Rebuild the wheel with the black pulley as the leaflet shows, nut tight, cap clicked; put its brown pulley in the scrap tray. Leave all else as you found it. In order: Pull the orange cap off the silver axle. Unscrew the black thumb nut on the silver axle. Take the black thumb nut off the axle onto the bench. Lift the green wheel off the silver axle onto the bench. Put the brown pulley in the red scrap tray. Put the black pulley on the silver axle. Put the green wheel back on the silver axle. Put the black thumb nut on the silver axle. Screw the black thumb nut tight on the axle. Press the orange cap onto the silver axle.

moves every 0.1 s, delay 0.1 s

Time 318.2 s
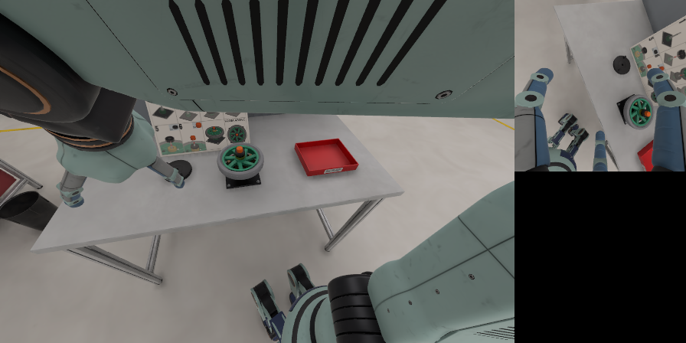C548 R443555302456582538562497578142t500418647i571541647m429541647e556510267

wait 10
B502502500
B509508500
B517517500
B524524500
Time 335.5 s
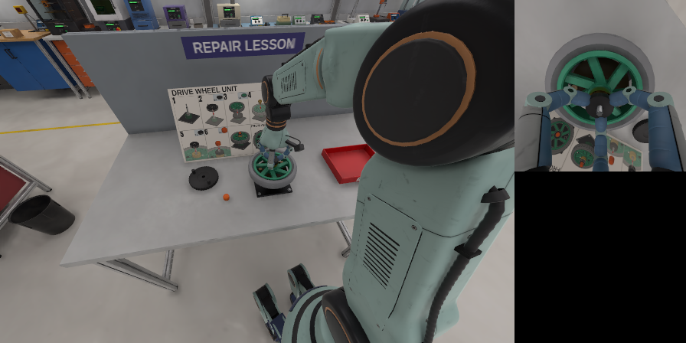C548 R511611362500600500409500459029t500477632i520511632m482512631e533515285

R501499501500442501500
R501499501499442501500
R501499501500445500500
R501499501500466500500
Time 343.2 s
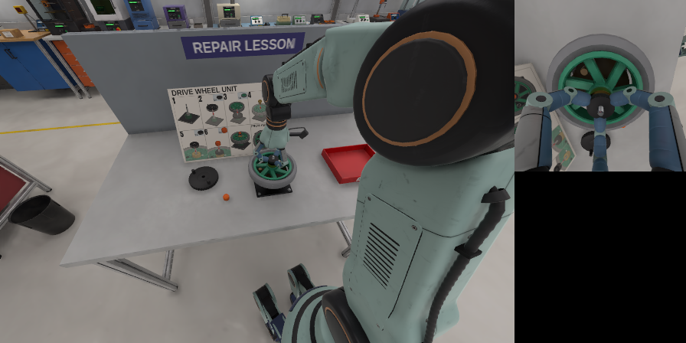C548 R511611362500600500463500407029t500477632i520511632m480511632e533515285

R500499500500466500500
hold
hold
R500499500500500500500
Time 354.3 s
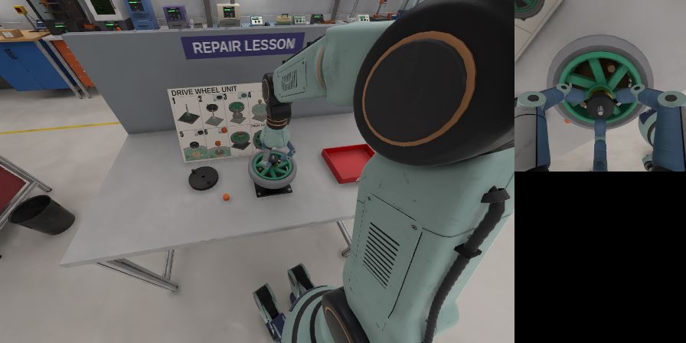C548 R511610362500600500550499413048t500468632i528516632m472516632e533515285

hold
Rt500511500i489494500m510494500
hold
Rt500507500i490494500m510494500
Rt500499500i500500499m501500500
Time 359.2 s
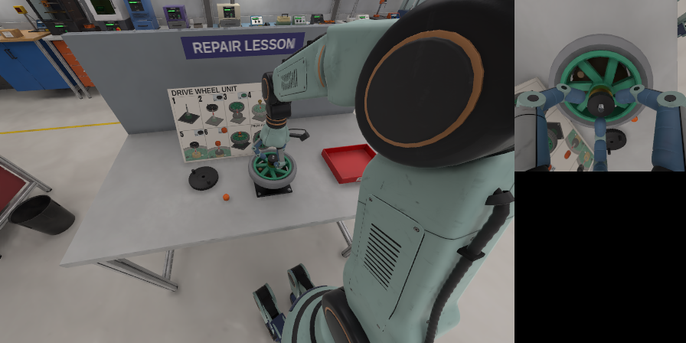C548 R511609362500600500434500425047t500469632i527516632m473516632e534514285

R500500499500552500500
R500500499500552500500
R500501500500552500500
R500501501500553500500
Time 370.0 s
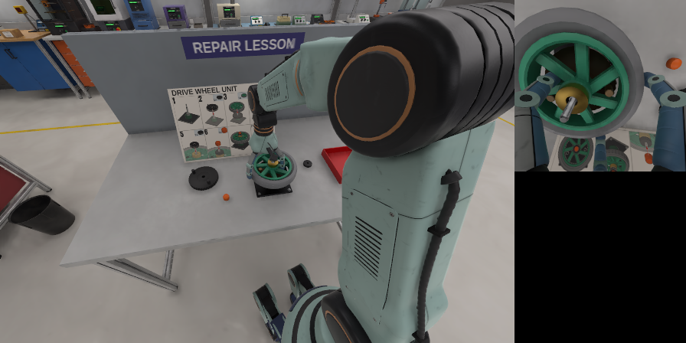C548 R502617364500600500402500519123t500429648i560534648m441535647e530517291

R501493500t500529501m536476499
R501480500i464478498
R500469500
R500463500m536475498
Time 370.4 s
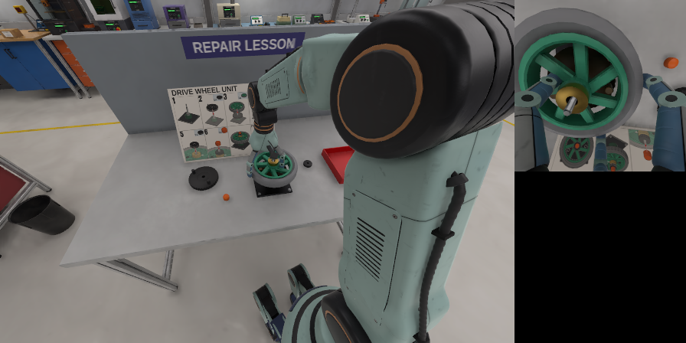C548 R502614364500600500402500519121t500431648i558534648m441535648e531517289

R501463500
R500467500
R494475498500498500500
R484483494500496500500t500528501m535474498
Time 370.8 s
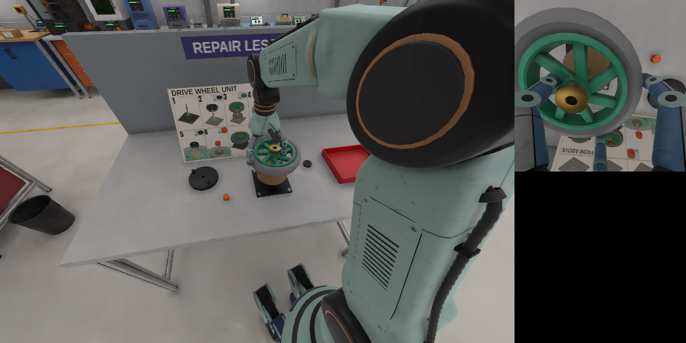C548 R502599364500600500402500519121t500430648i558534648m441535648e532515285

R470491488500493500500
R455497483500489499500
R447503479500487499500
R444507478500487500500
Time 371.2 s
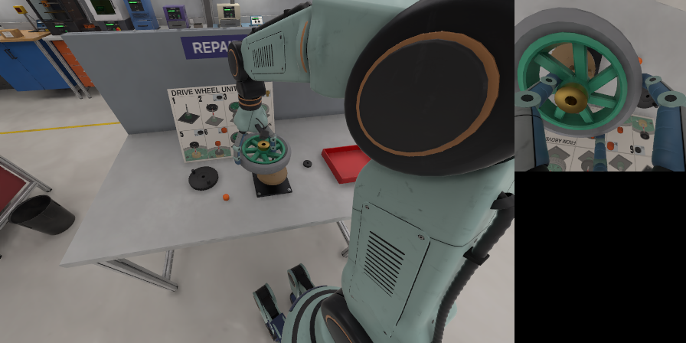C548 R489594359500600500400500508121t500430648i558534648m441534648e530515284

R443510477500487501500
R444513477499487501500
R444515478499487500500
R445516479500487500500t500528501i466478498m535474498
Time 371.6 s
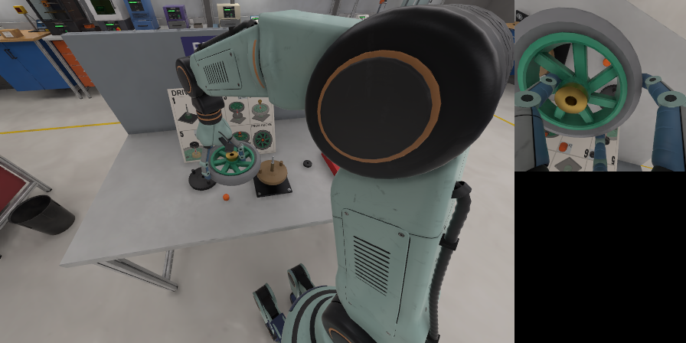C548 R465599349500600500401500488121t500430648i558534648m441534648e522518286

R445518478500487501500
R446520478500487501500
R446521479500487500500
R446523478500487500500
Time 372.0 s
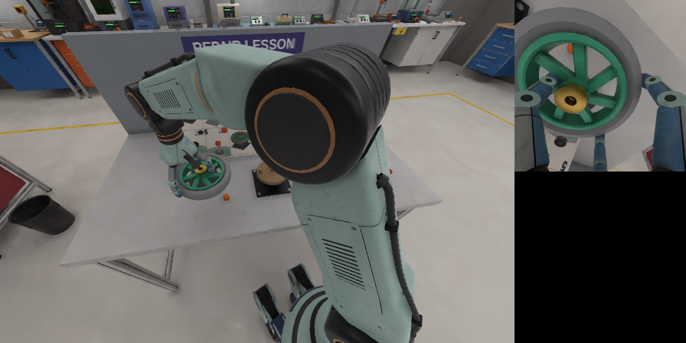C548 R441607339500600500405500469121t500429648i557533648m440533648e509524290

R447524479500488501500
R448524479500488501500i467477498m535474498
R448525479500488500500
R449527480500488500500
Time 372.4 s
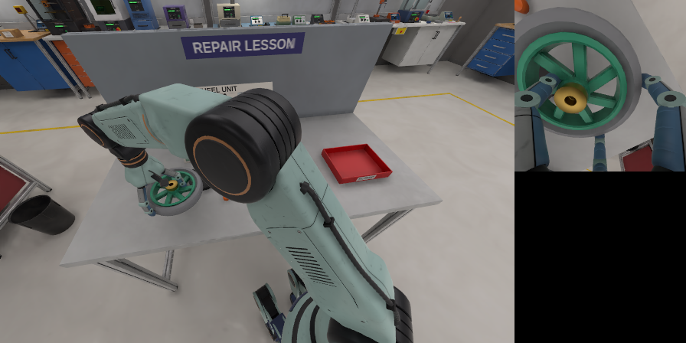C548 R417618329500600500413500451121t500429648i557533648m440533648e492535291

R456526483500490501500
R467522488500492501500
R480518492500495501500
R492515497
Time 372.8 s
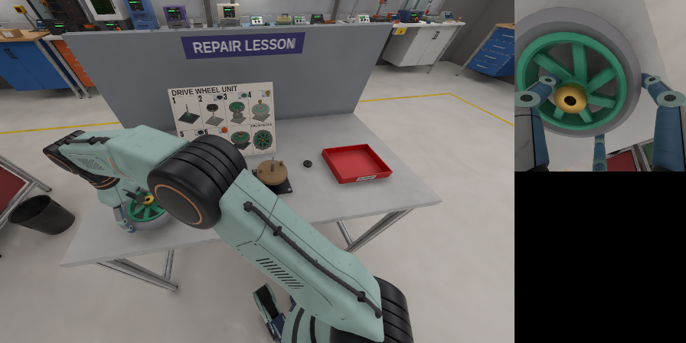C548 R398629322500600499421500438121t500429648i557533648m440533648e477551290

R499509500
hold
Ri468477498m535473498
hold
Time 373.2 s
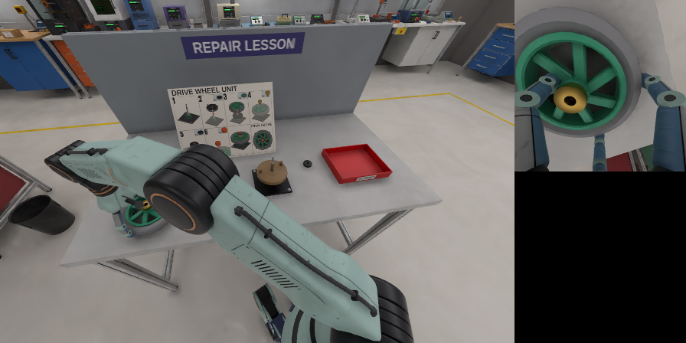C548 R396633321500600500422500437121t500429648i558533648m440533648e475553290

hold
R500500501t500515502i484489501m517486501
Rt500501500i500501500m500501500
R500499500t500498500i502501500m498501500
R500497500t500497500i503502500m497502500
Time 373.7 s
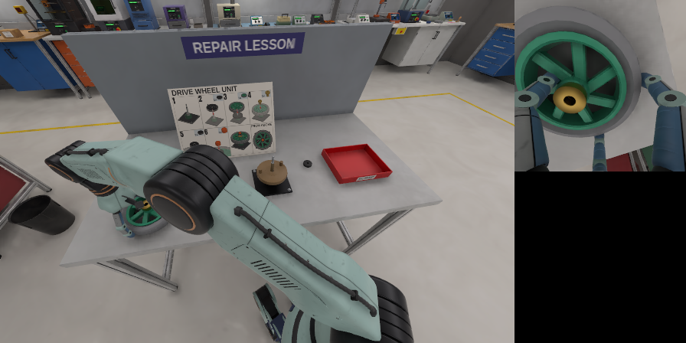C548 R396634321500600500422500437124t500427647i559533648m439533648e475554290

R500489500t500490499i509505500m492505500
R502478500t500490499i510506499m491506499
R509471502502500503500
R519467506504500506500t500499500i503502499
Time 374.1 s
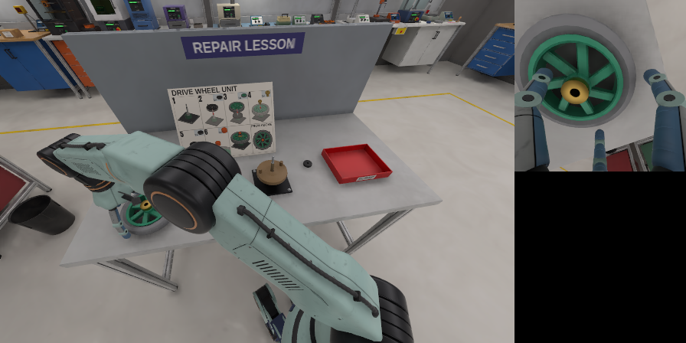C548 R396627321499600500422499437142t500417646i569539648m430539647e476552290

R533466511507500511500t500502500
R545468515509500515500i501501500m500501500
R552472515510500515500i501501500
R555477516511500514500
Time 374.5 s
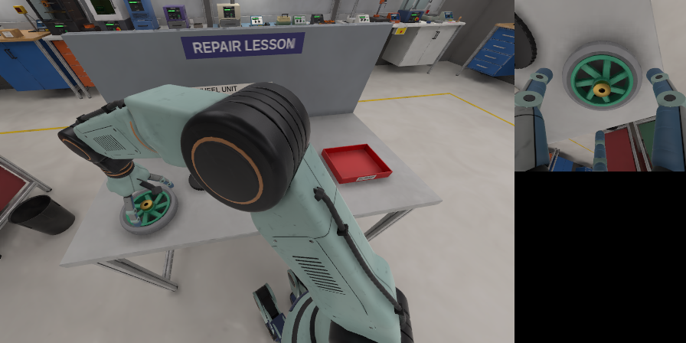C548 R411613327480597511423492437142t500418646i571540647m429540647e496530287

R555482517512500512500
R555485517511501509500
R555488518510501506500
R555491518509501503500
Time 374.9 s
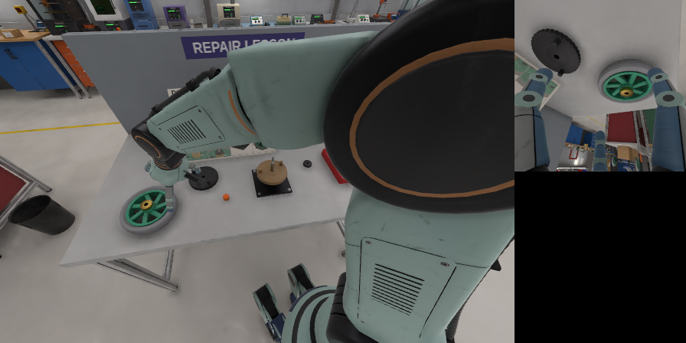C548 R435605335464589528424489435142t500418646i571541647m429541647e523514278

R555493519507502499500
R555495519505502496500
R555498520502502493500
R555500520499502491500
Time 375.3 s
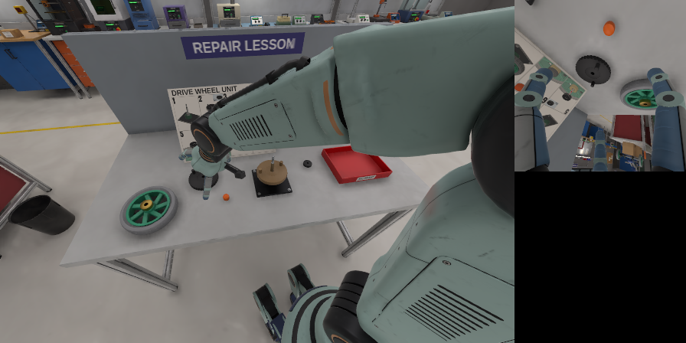C548 R460602344465586537423496436142t500418646i571541647m429541647e538510269

R555503521495502488500
R554506521492502486500
R553509521488501486500
R553513521485501486500
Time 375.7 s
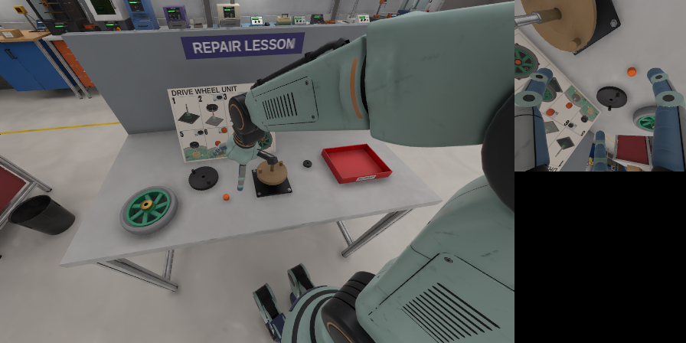C548 R484604353481593530422504437142t500418646i571541647m429541647e540509267

R551518521484501487500
R548522520483500489500
R536522515486500492500
R524522510490500495500
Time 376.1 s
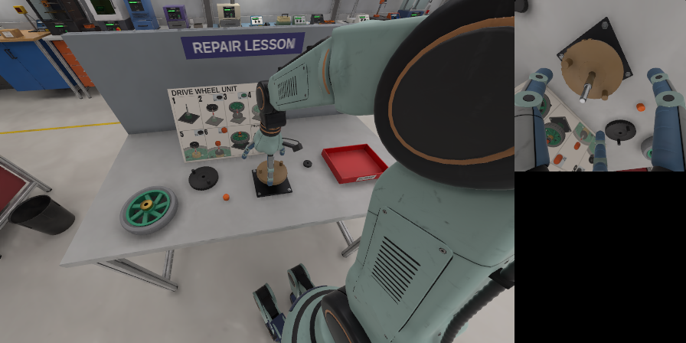C548 R506612360496600507422501437142t500418646i571541647m429541647e535512279

R512524505494500497500
R503524501
R500518500
R500511500
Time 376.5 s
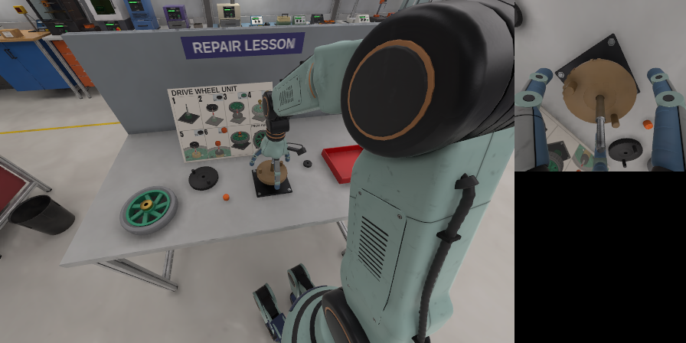C548 R511622362500600499423499437142t500418646i571541647m429541647e532516289

R500505500
hold
hold
Rt500506501i495497500m505497500
Rt500513501i490494500m510494500
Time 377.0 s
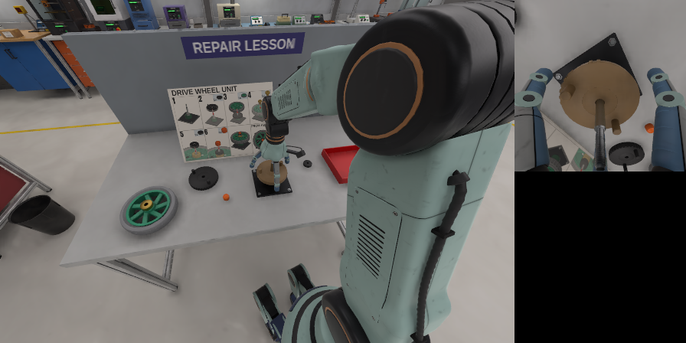C548 R511624362500600500423500437142t500418646i571541647m430541647e532517290

Rt500512500i491495499m509495499
Rt500509499i492495499m509495499
Rt500505499i491495499m509495499
Rt500505500i490494500m510494500
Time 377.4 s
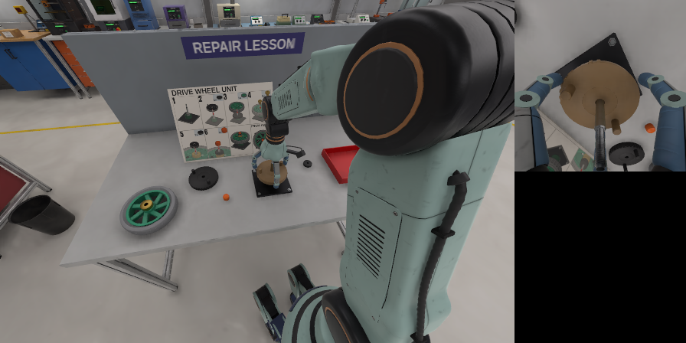C548 R511624362500600500423500437119t500433647i559534647m442533647e532517290

Rt500505500i490494500m511494500
Rt500499501i495497501m506497501
Rt500508502i483491501m518490501
Rt500518501i471484498m529484498
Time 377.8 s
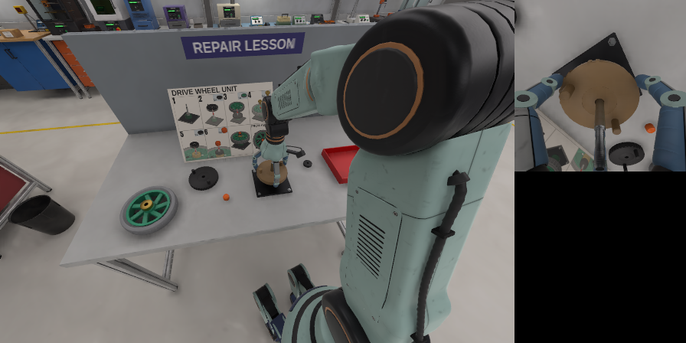C548 R511624362500600500422500437112t500434647i555531646m446531646e532517290

R501498500t500522501i468483497m532481497
R501487501m532482496
R501473501
R501463500t500520500i469483496
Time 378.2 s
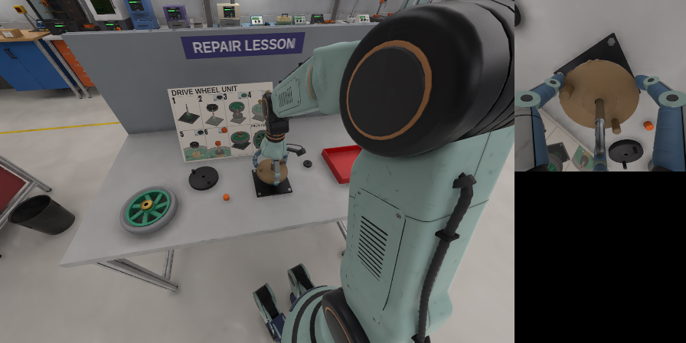C548 R511620362500600500423500437109t500436648i554530647m447531647e532516289

R500461500
R500460501
R502463501
R507472502500501500500
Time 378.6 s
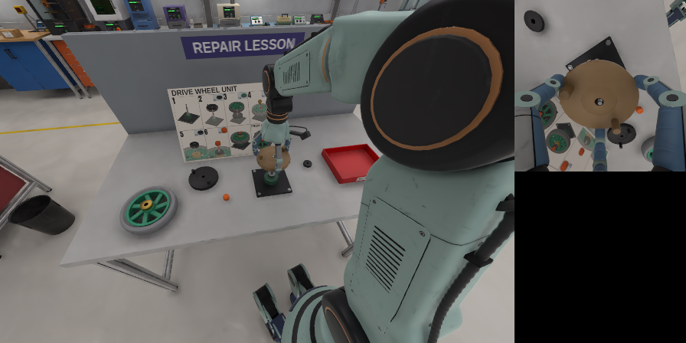C548 R511603362500600500423500437109t500436648i554530647m447530647e534514283

R515483504500503500500
R530494509500505500500
R544501513500507500500
R551507515500508499500
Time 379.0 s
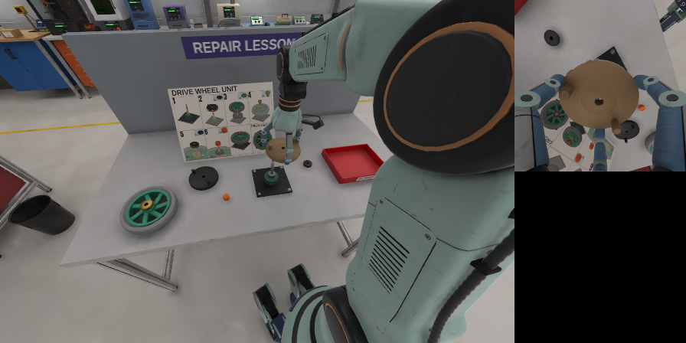C548 R521597365499600500419500441109t500436648i554530647m447530647e536513282

R555510516500509499500
R557513516500510499500
R556514515500509499500
R556514515500509499500
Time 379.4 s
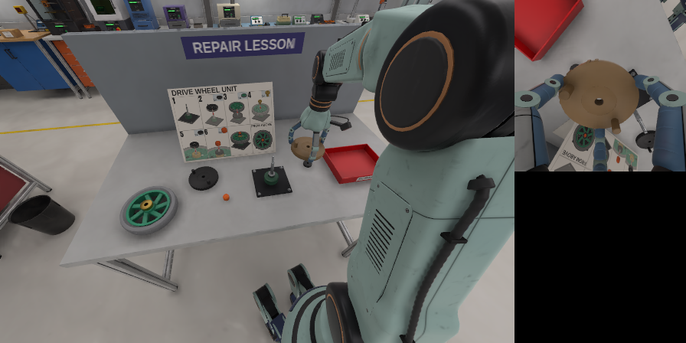C548 R545602372500600500412499453109t500435648i554530647m447530647e539515288

R555514515500509499500
R556516516501509499500
R556516516501509499500
R556516515500509499500
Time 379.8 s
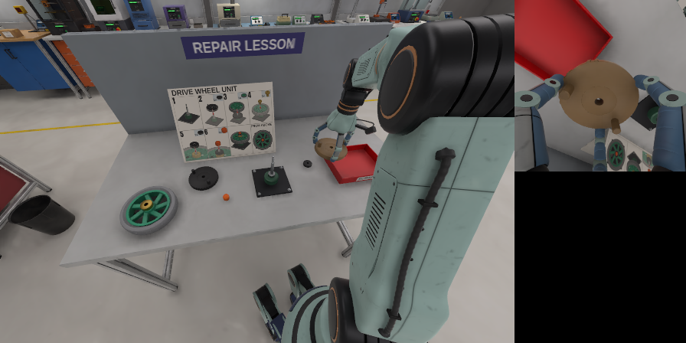C548 R570609379500600500406500465109t500435648i554530647m447530647e546519298

R556517516500509499500
R553516516501509499500
R551516514501509499500
R539513511500507499500
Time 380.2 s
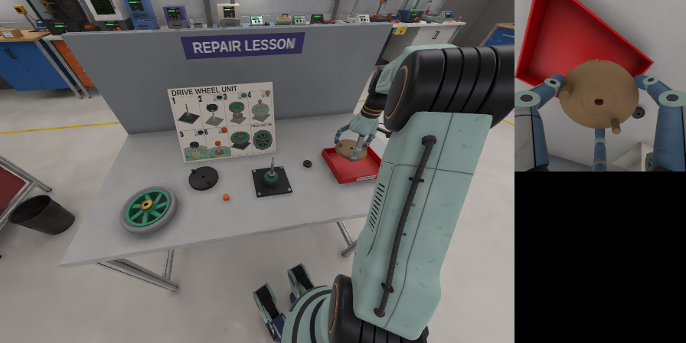C548 R594616385500600500402500479109t500435648i554530647m447530647e557527309

R527509508500505500500
R514504504
Ri468484497m531481496
hold
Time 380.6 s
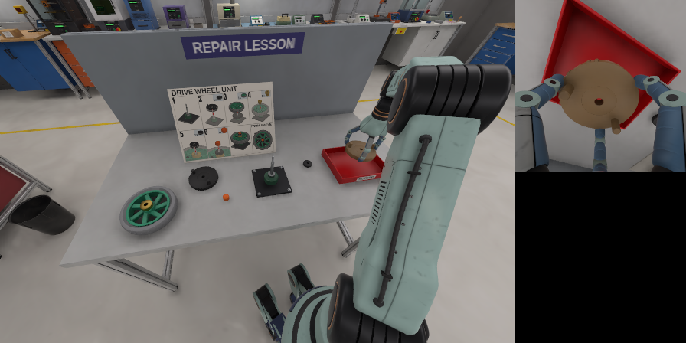C548 R604619388499600499401499485109t500435648i554530647m447530647e564533315

hold
R498514495500499499500
R498528490500498499500
R499532492
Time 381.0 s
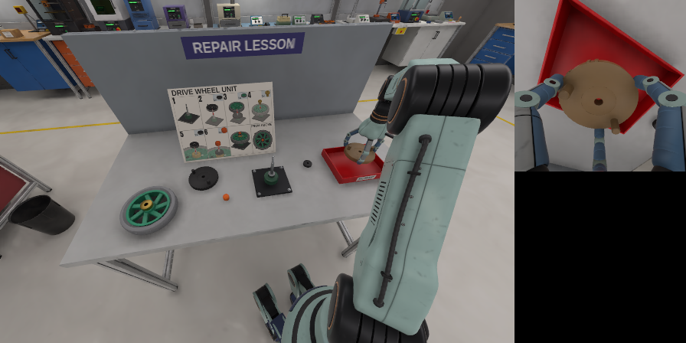C548 R604624387500600500401500484109t500435648i553530647m446529647e564533315

R499530497
R499521499
R500512500
R500505500
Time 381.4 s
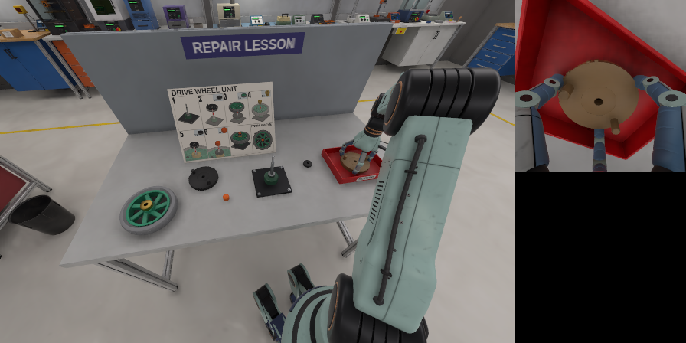C548 R604635385500600500401500483109t500435648i553530647m446529647e565535316

Ri470483496m532483496
R500502500
hold
Rt500515501i477487499m525487499
R500501500t500505501i492496501m508496501
R500500500t500499500i501501500m499501500
Rt500497500i503502500m497502500
R500498500t500496500i504502500m496502500
R500488500t500492499i509506500m491506500
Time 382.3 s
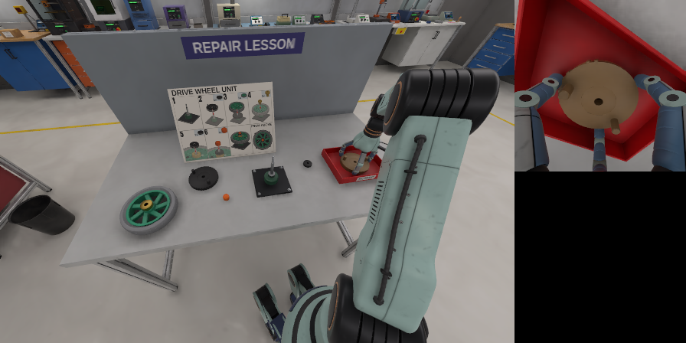C548 R604635385501600500401500483114t500432647i555531647m444531647e565535317

R499476500t500495499i507505500m493505500
R492464499502500500500t500498500m496504500
R483455497504500499500t500501500m500501500
R471453495507500498500
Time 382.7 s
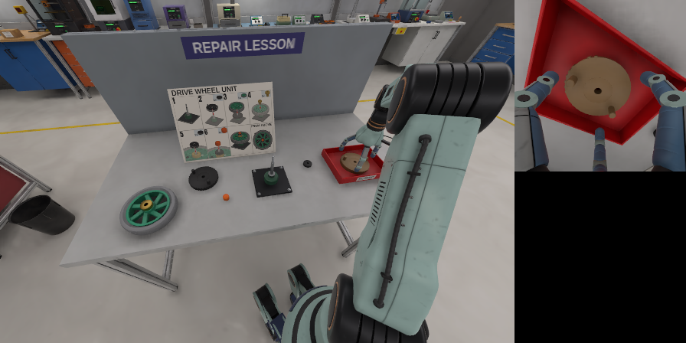C548 R602625385501600501401501483130t500426647i563536647m436536647e562532313

R460455494510500497500
R452461493511500498500
R447465492512500499500
R445471492513499500500
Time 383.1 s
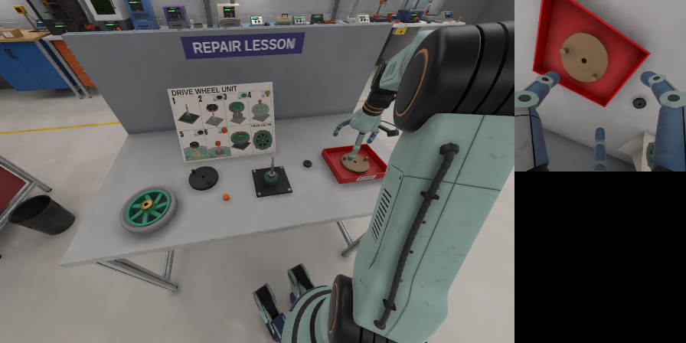C548 R586606383504599515402507484129t500427647i563536647m437536647e550519297

R443476492513499501500
R442481492511500503500
R440485492510499505500
R439489492509499506500
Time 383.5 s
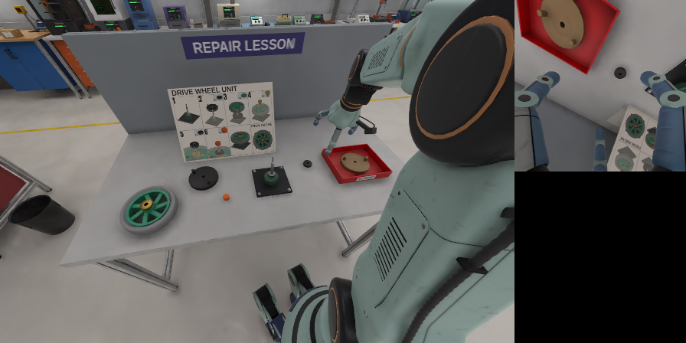C548 R561595380504594534402509485129t500427647i563536647m437536647e540511277

R439492491507498506500
R439496492504498507500
R438499493502498507500
R437503493499498507500
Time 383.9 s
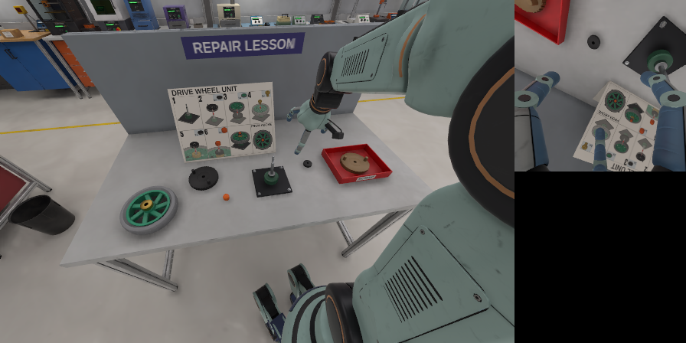C548 R534591376496590544401503484129t500427647i563536647m437536647e538509266

R438506493497498507500
R438509494495498506500
R439511494493498504500
R439514494491499503500
